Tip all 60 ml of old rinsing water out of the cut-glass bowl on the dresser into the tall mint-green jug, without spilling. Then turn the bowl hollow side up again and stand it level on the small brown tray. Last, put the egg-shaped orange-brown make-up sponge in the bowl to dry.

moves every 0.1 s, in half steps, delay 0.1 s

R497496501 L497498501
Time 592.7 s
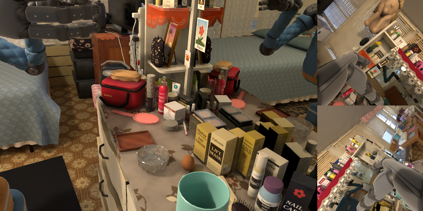C527 R466506346575492565566507425096t517487622i529606624m506607625r482607621e406583313 L434519488589500455455497411096t517513622i529394624m506393625r482393621e365590516

R502502505496500500500t500506502i499494501m500494500r501494500
R510510511490500502500t500511502i499489501m500488500r501488500
R521522521480500504500t500512501i499489501m500488500r501489500
R531536532471498504500t500511500i499488500m500488500r501489500
R540550546463498507500t500510500i499488500m500488500r501488500
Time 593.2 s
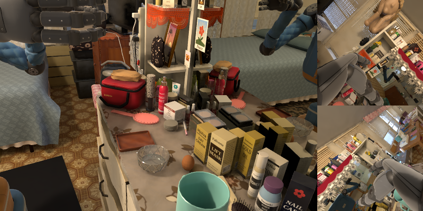C527 R471512351575503566566498425075t517501624i528592625m506593625r483593621e404583312 L434520488589500455455497411096t517513622i529394624m506393625r482393621e365590516

R549562556456498508500t500511500i499489500m500488500r501489500
R550572563454498509500t500512500i499489500m500488500r501488500
R546580566454498509500t500510500i499488500m500488500r501488500e504484491
R538582569455498507500t500509500i500495500m500495500r501494500e512486499
R531584570456498508500t500507500i500495500m500495500r500495500
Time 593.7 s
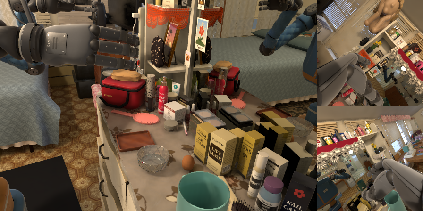C527 R484532366573534560568475431043t517516624i526575625m506575625r485576621e404580310 L434519488589500455455497411096t517513622i529394624m506393625r482393621e365590516

R524586571456498508500t500503499i500496499
R517588572456498508500t501514497i499489498m500493499
R508592572458498509500t500501500i500499500m500499500r500499500
R499592572458498509500t500509498i500496499m500497499e521520545
R491594571456498508500t499495501i500505501m500502500e518520546
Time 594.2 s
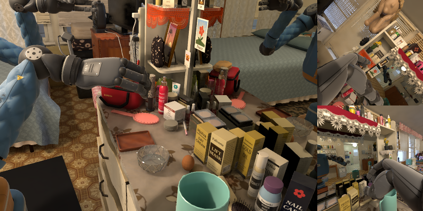C527 R489561387567564538573454449026t517526623i525568624m506570624r485572621e411583320 L434520488589500455455497411096t517513622i529394624m506393625r482393621e365590516

R483594567455498507500
R474594565454498509500
R466592562453498511500
R465588554454498509500e508520553
R470584545458498509500e505518545
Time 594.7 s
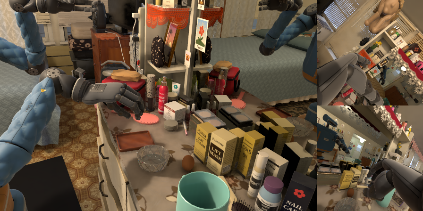C527 R483586402561579509577444471033t517522623i526572625m506572624r485572621e414590332 L434520488590500455455497411096t517513622i529394624m506393625r482393621e365590516

R481580535467498509500e499518539
R493574528477498507500e496518531
R502562519486498502500e494514522
R509548513e493510514
R510534507e496506509
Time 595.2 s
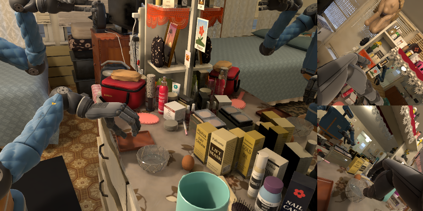C527 R482608410557581490580442486033t517522623i526572625m506572624r485572621e413595342 L434519488589500455455497411096t517513622i529394624m506393625r482393621e365590516

R507524503
R504512502
R500502500500500500500
hold
hold
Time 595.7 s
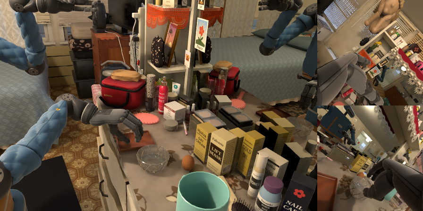C527 R483612410557582490580442486033t517522623i526572625m506572624r485572621e413595343 L434520488589500455455497411096t517513622i529394624m506393625r482393621e365590516

hold
hold
R498494499
hold
hold
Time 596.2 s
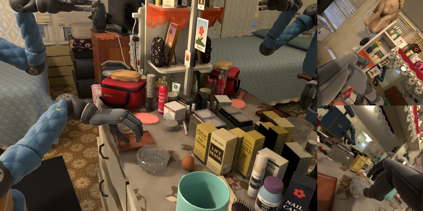C527 R483611410557582490581442486033t517522623i526572625m506572624r485572621e413595343 L434520488589500455455497411096t517513622i529394624m506393625r482393621e365590516

R498498499
R499506497
R502516496
R506530496
R510540498
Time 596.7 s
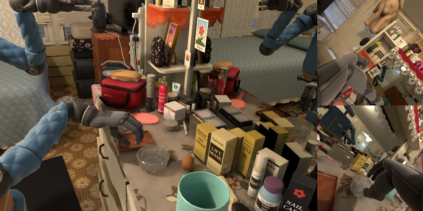C527 R484614410557582490580442486033t517522623i526572625m506572624r485572621e412596342 L434520488589500455455497411096t517513622i529394624m506393625r482393621e365590516

R510540498
R508536497
R505530498
R505524498
R504516500
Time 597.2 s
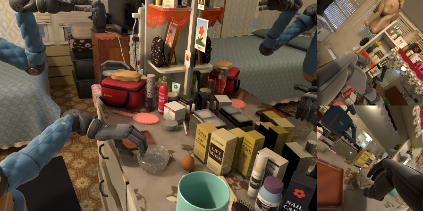C527 R487626409557582490581442486033t517522623i526572625m506572624r485572621e409598343 L434520488589500455455497411096t517513622i529394624m506393625r482393621e365590516

R503510499499500502500
hold
hold
hold
Rt500505500i499495500m500496500r500495500
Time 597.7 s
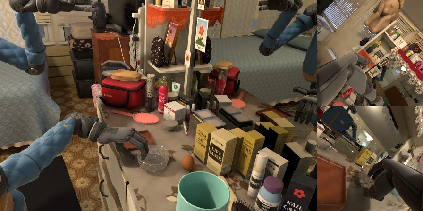C527 R487627409556582490581443487033t517522623i526572625m506572624r485572621e409599344 L434520488589500455455497411096t517513622i529394624m506393625r482393621e365590516

hold
Rt500505500i499494500m500496500r500494500
Rt500504500i499494500m500496500r501494500
Rt500503500i499494500m500496500r500499500
Rt500503500i499494499m500496500
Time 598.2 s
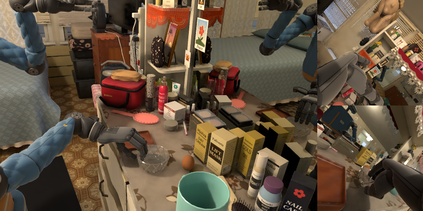C527 R487627409556582490581443487020t517528623i525563625m506566624r486566622e409599344 L434520488589500455455497411096t517513622i529394624m506393625r482393621e365590516

Rt500504500i499494499m500496500
Rt500504500i500499500m500496500
Rt500504500m500496500
Rt500504500m500496500
Rt500504500m500496500
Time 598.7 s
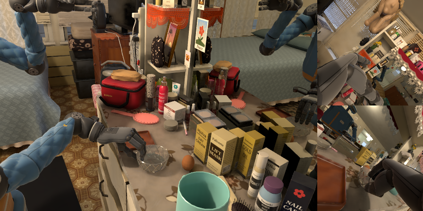C527 R487627409556582490581443487010t517534624i525560625m506559624r486567621e409599344 L434520488589500455455497411096t517513622i529394624m506393625r482393621e365590516

Rt500504500m500495500
Rt500504500m500495500
Rt500504500m500501500
Rt501506498i500495499m500498499r500498499
Rt502519492i499488496m500494497r500496499
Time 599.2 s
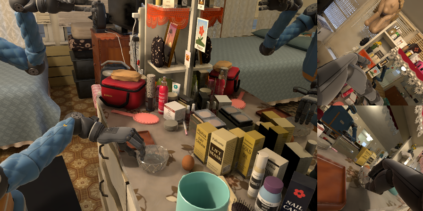C527 R487627409556582490581443487004t517538624i525561625m506557625r486567621e409599344 L434520488589500455455497411096t517513622i529394624m506393625r482393621e365590516

Rt504529485i498481492m500489495r500495498
Rt504529485m500490495
R498492499501500498500t503521490i499487494m500493496r500497499
R496486500t503520491e507494499
R496476500i499487495
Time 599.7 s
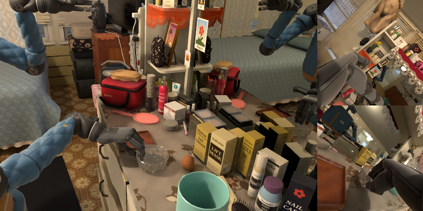C527 R487627409556582490581443486000t517540623i525559624m506555624r486565621e410598343 L434520488589500455455497411096t517513622i529394624m506393625r482393621e365590516

R496464498501500498500
R499452493501502498500t503524489i499485494m500492496r500497499
R506442483t504527486i499482492m500491495r500496499
R518438471500504500500t504530484i498481491m500490495
R529434458500506500500e522470477
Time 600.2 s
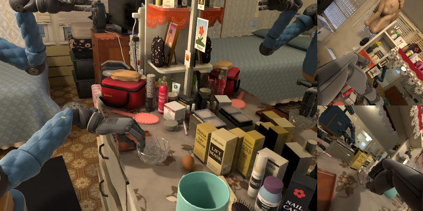C527 R488616406556582490581443485000t517541622i525559624m506555624r486565621e412596341 L434520488589500455455497411096t517513622i529394624m506393625r482393621e365590516

R537432449500506500500r500496499e524464472
R545430442500506500500e523462471
R549430439500508500500e519462474
R550428437500508500500e520462476
R550430437500506500500e519462478
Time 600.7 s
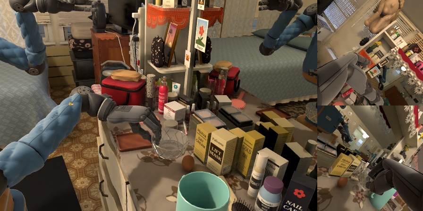C527 R500598391554583487580444480000t517541622i525558624m506555624r486565621e417586334 L434519488589500455455497411096t517513622i529394624m506393625r482393621e365590516

R550432437498506499500e518462482
R549440439498508499500e516464485
R548454441500508500500
R544470445500506500500
R536486453501506498500
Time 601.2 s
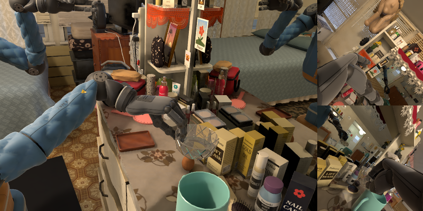C527 R515584373552584483580445474000t517541622i525558624m506555624r486565621e421577328 L434520488589500455455497411096t517513622i529394624m506393625r482393621e365590516

R526498464
R518504475500502500500
R509506486498502499500
R502500496
hold
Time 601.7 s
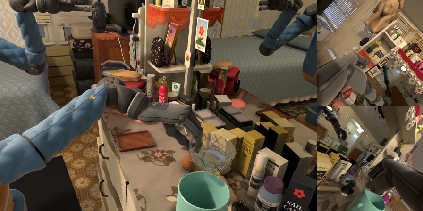C527 R521585366552584482579445472000t517541622i525558624m506555624r486565621e421575326 L434520488589501455455497411096t517513622i529394624m506393625r482393621e365590516

hold
hold
hold
hold
R496494503
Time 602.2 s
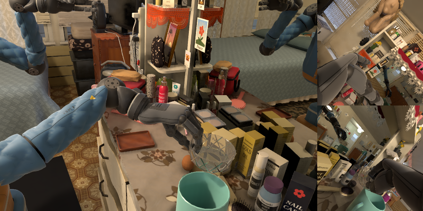C527 R521585366552584482579445472000t517541622i525558624m506555624r486565621e421575326 L434520488589500455455497411096t517513622i529394624m506393625r482393621e365590516

hold
hold
Rt505528485m500489494r500495499
hold
R496494500504500497500
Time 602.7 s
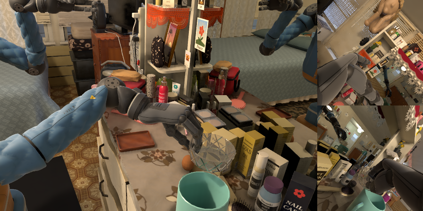C527 R521585366552584482579445472000t517541622i525558624m506555624r486564621e421575327 L434520488589500455455497411096t517513622i529394624m506393625r482393621e365590516

R496492500507500494500
R494490499513500491500
R494490499520502485500
R494490499526502483500
R495490497530500483500e485510484
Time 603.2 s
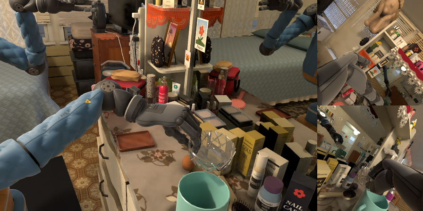C527 R521584366558581492574443464000t517541622i525558624m506554624r486564621e419577325 L434520488589500455455497411096t517513622i529394624m506393625r482393621e365590516

R494490495532500484500e484508483
R494490493533500487500e483510485
R494488493533500487500
R493490492532500489500
R493490492532500489500
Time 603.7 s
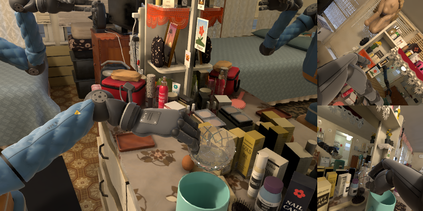C527 R520582365568571516567448447000t517541622i525558624m506554624r486564621e414580320 L434520488589500455455497411096t517513622i529394624m506393625r482393621e365590516

R493492492529500490500
R493494492528498489500
R494494490529498490500
R494494488528498491500
R494494488528498491500
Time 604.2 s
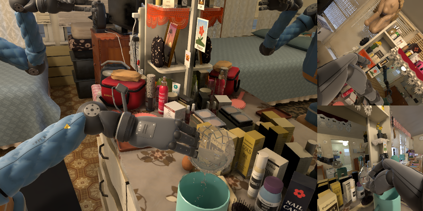C527 R520581363574557536563460434000t517541622i525559624m506554624r486563621e408583316 L434520488589500455455497411096t517513622i529394624m506393625r482393621e365590516

R494496488530496492500e483508490
R492496489530494492500
R493496488528496491500t503528485i498480491m500491495r500497499
R493496488530496492500
R492496485530494492500
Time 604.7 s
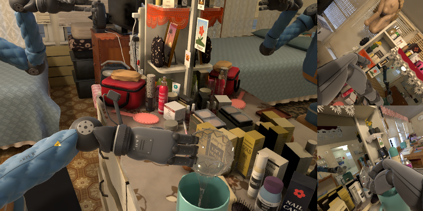C527 R519581360575539553564476427000t517541622i525559624m506554623r486562620e402587313 L434520488589500455455497411096t517513622i529394624m506393625r482393621e365590516

R492494483531494490500
R492496485532494489500
R492496485532494489500
R492498483532492489500
R492498483532492489500
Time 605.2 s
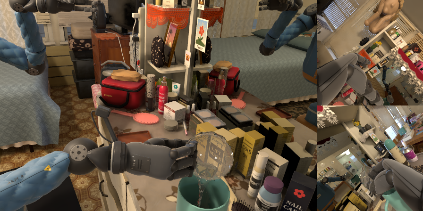C527 R517579356574513566567493426000t517541622i525559624m506554623r486561620e396593314 L434520488589500455455497411096t517513622i529394624m506393625r482393621e365590516

R492500483532492489500
R492498483533492487500
R491498482533492487500
R492498485530492488500
R493498488525494490500
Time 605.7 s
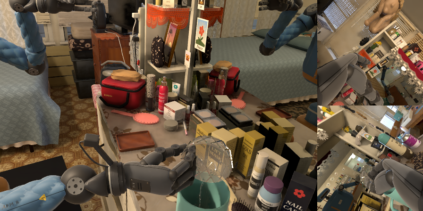C527 R515579351568484571573507432000t517541622i525558624m506553623r486561620e391599319 L434520488589501455455497411096t517513622i529394624m506393625r482393621e365590516

R495496491517496492500
R495494496509498495500
hold
R497496501501500498500
R497496501
